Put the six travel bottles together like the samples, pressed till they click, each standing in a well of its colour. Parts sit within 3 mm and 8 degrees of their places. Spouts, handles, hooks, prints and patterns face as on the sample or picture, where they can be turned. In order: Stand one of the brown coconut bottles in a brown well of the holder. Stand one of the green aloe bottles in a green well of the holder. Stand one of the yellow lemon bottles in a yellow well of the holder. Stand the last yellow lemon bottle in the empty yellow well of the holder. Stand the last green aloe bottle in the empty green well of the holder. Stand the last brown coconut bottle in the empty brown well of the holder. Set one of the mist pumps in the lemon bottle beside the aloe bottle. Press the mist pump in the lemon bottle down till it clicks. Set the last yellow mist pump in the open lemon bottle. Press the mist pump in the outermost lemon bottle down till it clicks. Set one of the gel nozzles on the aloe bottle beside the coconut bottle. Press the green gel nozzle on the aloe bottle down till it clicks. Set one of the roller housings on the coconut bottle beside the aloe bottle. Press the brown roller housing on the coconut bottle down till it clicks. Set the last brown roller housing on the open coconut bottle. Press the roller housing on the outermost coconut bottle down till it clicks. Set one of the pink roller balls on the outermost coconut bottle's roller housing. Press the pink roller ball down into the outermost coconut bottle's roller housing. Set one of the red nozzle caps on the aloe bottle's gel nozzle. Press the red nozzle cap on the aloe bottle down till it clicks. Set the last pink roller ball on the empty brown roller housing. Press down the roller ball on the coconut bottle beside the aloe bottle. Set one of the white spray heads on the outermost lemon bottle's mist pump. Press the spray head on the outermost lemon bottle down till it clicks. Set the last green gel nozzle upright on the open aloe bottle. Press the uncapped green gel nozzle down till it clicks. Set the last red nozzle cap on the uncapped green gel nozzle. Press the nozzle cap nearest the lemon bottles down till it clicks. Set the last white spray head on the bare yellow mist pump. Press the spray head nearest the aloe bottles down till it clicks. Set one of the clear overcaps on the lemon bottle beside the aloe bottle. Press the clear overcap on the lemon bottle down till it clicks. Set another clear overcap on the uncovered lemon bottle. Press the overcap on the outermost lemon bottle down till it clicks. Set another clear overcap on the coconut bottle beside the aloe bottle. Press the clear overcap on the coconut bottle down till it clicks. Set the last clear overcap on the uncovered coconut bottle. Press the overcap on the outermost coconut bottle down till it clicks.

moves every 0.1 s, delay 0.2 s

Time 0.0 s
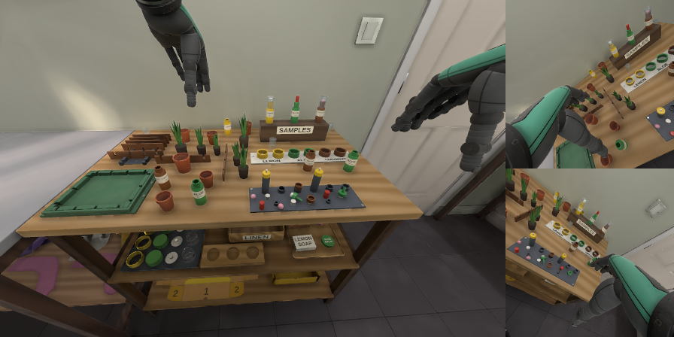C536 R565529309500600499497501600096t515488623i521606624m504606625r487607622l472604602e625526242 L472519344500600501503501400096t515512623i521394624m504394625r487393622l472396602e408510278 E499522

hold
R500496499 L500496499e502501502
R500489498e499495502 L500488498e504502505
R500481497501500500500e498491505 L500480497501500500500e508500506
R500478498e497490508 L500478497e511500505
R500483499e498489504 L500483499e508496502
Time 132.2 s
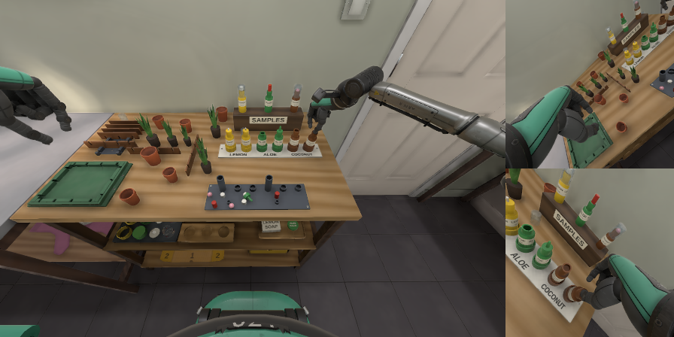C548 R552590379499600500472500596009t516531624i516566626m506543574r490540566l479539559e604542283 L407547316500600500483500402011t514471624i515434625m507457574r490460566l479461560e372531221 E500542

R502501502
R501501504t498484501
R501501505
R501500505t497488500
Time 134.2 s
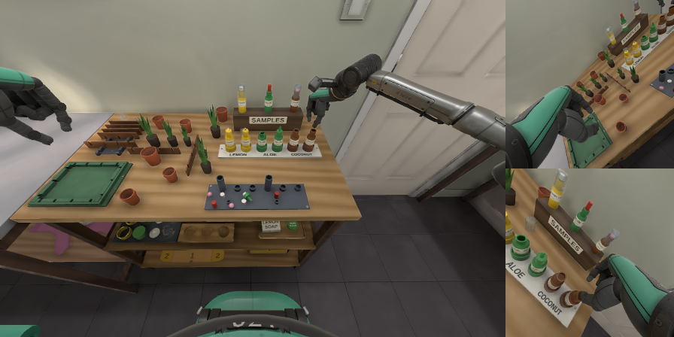C548 R548584380499600499480501598014t515527624i515568626m506544574r490540566l479539559e602540285 L407547316500600500483500402011t514471624i515434625m507457574r490460566l479461560e372531221 E500542

R462507462500514500500i500501500
R462508463499514500500
R462508463499514500500
R462509463499514500500
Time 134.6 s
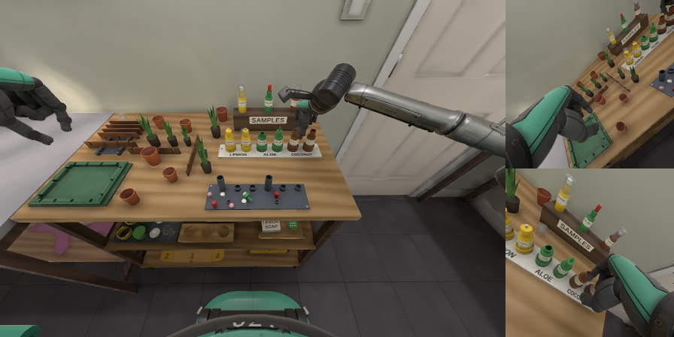C548 R533586364500600500501500600015t515526624i515569626m506544574r490540566l479539559e601541286 L407547317500600500483500402011t514471624i515434625m507457574r490460566l479461560e372531221 E500542

R462509463499514500500
R462510463499514500500
R462510463500514500500
R462510463500514500500e465505517
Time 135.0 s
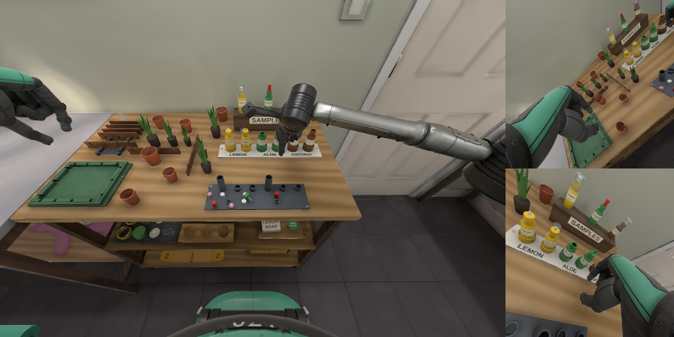C548 R517590348500600499522501598015t515526624i515569626m506544574r490540566l479539559e593544292 L407547317500600500483500402011t514471624i515434625m507457574r490460566l479461560e372531221 E500542

R462511463499514500500e461496518
R462511463499514500500e457486518
R463511463500515500500e453482516
R464511464500515500500e450482513
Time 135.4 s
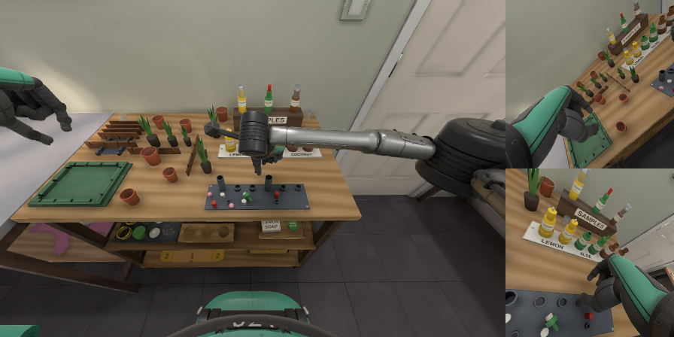C548 R499596330500600499544501590015t515526624i515569626m506544574r490540566l479539559e577543299 L407547317500600500483500402011t514471624i515434625m507457574r490460566l479461560e372531221 E500542

R466512467499514500500e450486508
R470512470499514500500e453490504
R478511477500514500500e462492501
R486510485500513500500e471496499
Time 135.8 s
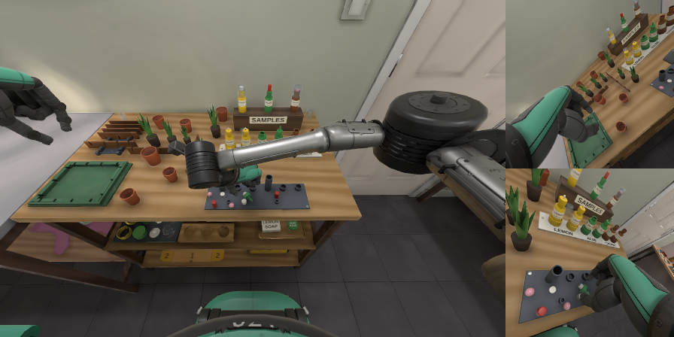C548 R487600317500600499560500580015t515526624i515569626m506544574r490540566l479539559e556537303 L407547317500600501483501402011t514471624i515434625m507457574r490460566l479461560e372531221 E500542

R493505493499508500500e484498499
R498502497499503500500
hold
R500499500
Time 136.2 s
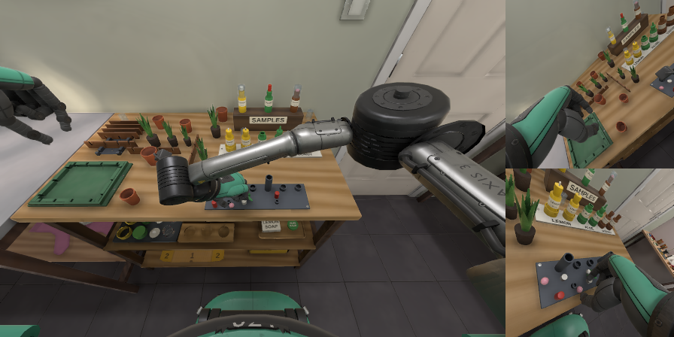C548 R483603313501600499569500572015t515526624i515569626m506544574r490540566l479539559e548535303 L407547316500600500483500402011t514471624i515434625m507457574r490460566l479461560e372531221 E500542

hold
hold
R500505500
R500511501500500501500e497498499
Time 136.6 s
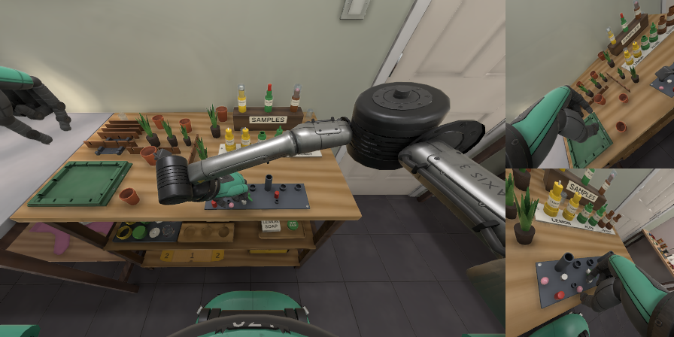C548 R483603313501600499569500572015t515526624i515569626m506544574r490540566l479539559e548535303 L407547316500600501483501402011t514471624i515434625m507457574r490460566l479461560e372531221 E500542

R500513500e495496499
R500513500e497496500
R500511500
R500507501
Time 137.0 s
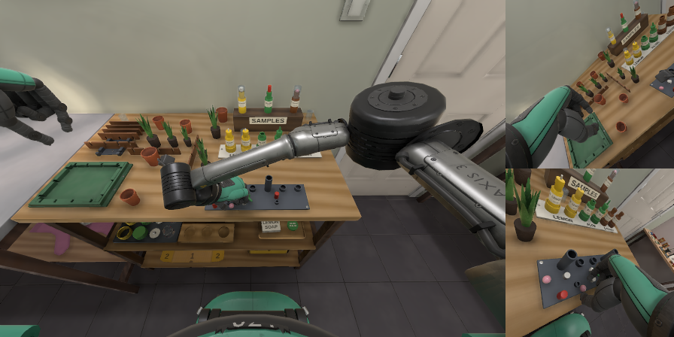C548 R483608313500600499569501572015t515526624i515569626m506544574r490540566l479539559e546535303 L407547317500600500483500402011t514471624i515434625m507457574r490460566l479461560e372531221 E500542

hold
hold
R500500499
hold
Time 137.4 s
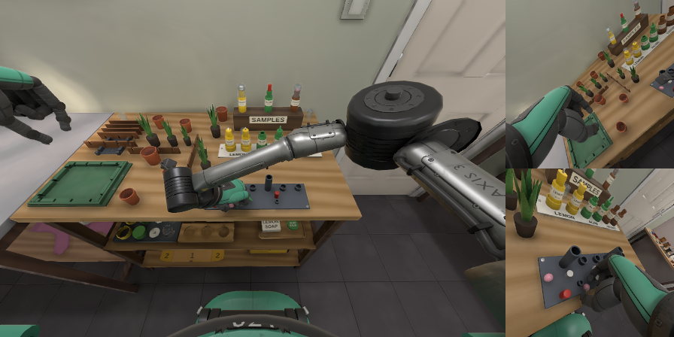C548 R483610313500600499569501572015t515526624i515569626m506544574r490540566l479539559e546535302 L407547316500600501483501402011t514471624i515434625m507457574r490460566l479461560e372531221 E500542

Rt500502500i500497500
Rt500508500i500492500
Rt500505500i500495500
Rt501506499i501494499m500500499r500500499l500500499
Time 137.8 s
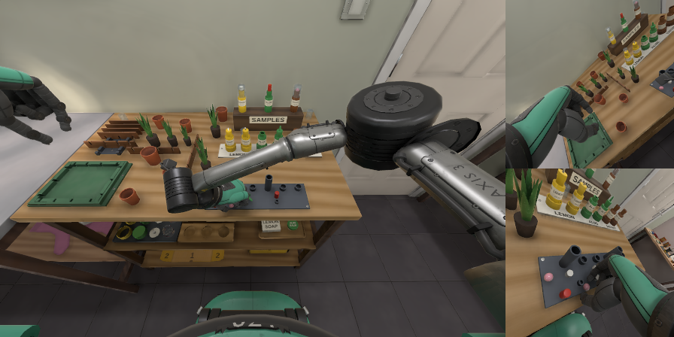C548 R483610313500600499569501572009t515530624i515564626m506544574r490540566l479539559e546535302 L407547316500600500483500402011t514471624i515434625m507457574r490460566l479461560e372531221 E500542

Rt500501500i500498500m500500501r500499500l500500501
Rt500503500i500496500m500500501l500500501
Ri500496500r500500501
Rt500501500i500498500
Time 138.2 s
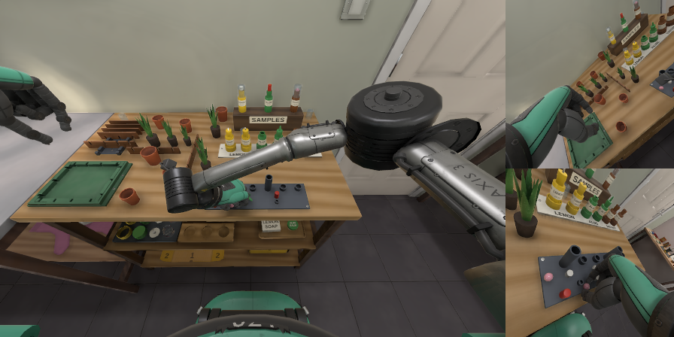C548 R483610313500600499569501572004t515533624i515561626m506544574r490540566l479539560e546535303 L407547316500600500483500402011t514471624i515434625m507457574r490460566l479461560e372531221 E500542

Rt500503499i501496499m500500499r500501499l500500499
Rt500505498i501494498m500500497r500500497l500500497
R501498501500499500500t500506499i501492498l501500497
R505488505500496500500t501506499i501493498m500500497r500500497
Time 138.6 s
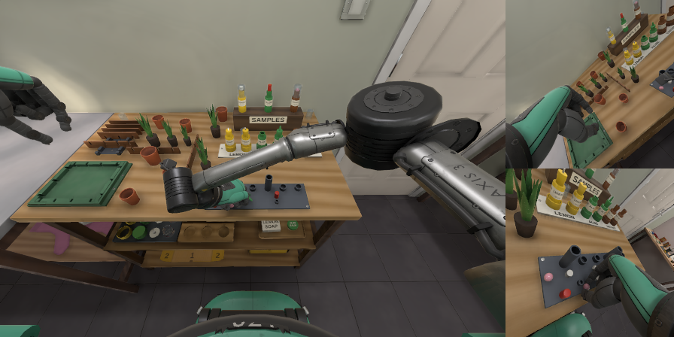C548 R483610313500600499569501572003t515533624i516559626m506544573r490540565l479539559e546535303 L407547316500600500483500402011t514471624i515434625m507457574r490460566l479461560e372531221 E500542

R512477512500492500500i501494498m500500497r500500497l501501497
R523474521500488500500m500500497r500500497
R532475529500486500500m500500497r500501498
R537477533500486500500m500500497r500501498l500501499
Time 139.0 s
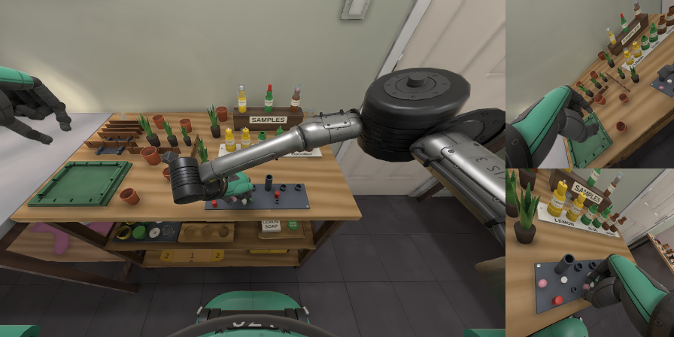C548 R490601320500600499559501581003t515533625i516558625m507544569r490540561l479540555e554529303 L407547316500600501483501402011t514471624i515434625m507457574r490460566l479461560e372531221 E500542

R538479534500486500500
R538482535500486500500
R539483535500485500500
R539484535500485500500
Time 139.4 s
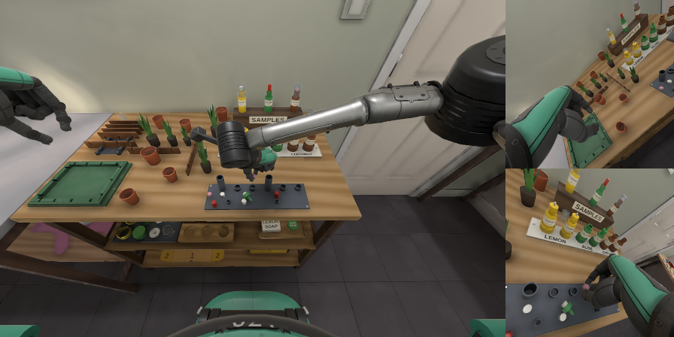C548 R504594333500600499543501590003t515533625i516558625m507544567r491541559l479541554e575521299 L407547316500600500483501402011t514471624i515434625m507457574r490460566l479461560e372531221 E500542

R539485535501486500500
R540487536501486500500
R540487536500485500500
R540489536500485500500
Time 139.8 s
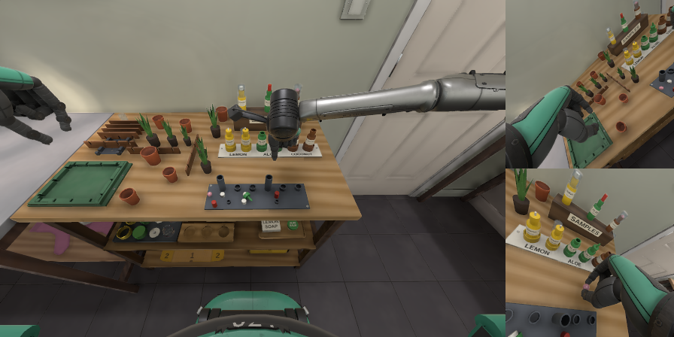C548 R520588349500600499523501597003t515533625i516558625m507544567r491541559l479541554e592519291 L407547316500600501483501402011t514471624i515434625m507457574r490460566l479461560e372531221 E500542

R540490536501486500500
R541491536501486500500
R540493536500485500500
R538496534500485500500
